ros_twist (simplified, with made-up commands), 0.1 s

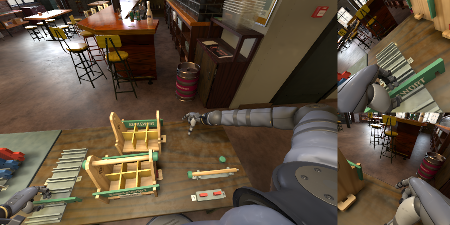R 540 -310 106, 9 44 -89, 99 -15 3, 72, tips 15 -12 123, 16 105 123, 6 43 74, -10 41 66, -21 39 59. L 420 436 66, 0 1 -100, -96 28 1, 20, tips 15 -29 124, 24 -65 126, 6 -65 125, -10 -40 66, -22 -39 59. Base. Camera 126 -29 723, 65 -26 -72, -37 -93 0

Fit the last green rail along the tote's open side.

right_twist: {linear: {x: 0.000, y: 0.000, z: 0.000}, angular: {x: 0.00, y: 0.00, z: 0.00}}
right_gripper: {position: 0.072}
right_thumb: {thumb_x: 0.000, thumb_y: 0.000, thumb_z: 0.000}
right_index: {index_x: 0.000, index_y: 0.000, index_z: 0.000}
right_middle: {middle_x: 0.000, middle_y: 0.000, middle_z: 0.000}
right_ring: {ring_x: 0.000, ring_y: 0.000, ring_z: 0.000}
right_little: {little_x: 0.000, little_y: 0.000, little_z: 0.000}
left_twist: {linear: {x: -0.003, y: 0.003, z: 0.001}, angular: {x: 0.00, y: 0.00, z: 0.00}}
left_gripper: {position: 0.020}
left_thumb: {thumb_x: 0.000, thumb_y: 0.000, thumb_z: 0.000}
left_index: {index_x: 0.000, index_y: 0.000, index_z: 0.000}
left_middle: {middle_x: 0.000, middle_y: 0.000, middle_z: 0.000}
left_ring: {ring_x: 0.000, ring_y: 0.000, ring_z: 0.000}
left_little: {little_x: 0.000, little_y: 0.000, little_z: 0.000}
cmd_vel: {linear: {x: 0.000, y: 0.000}, angular: {z: 0.00}}
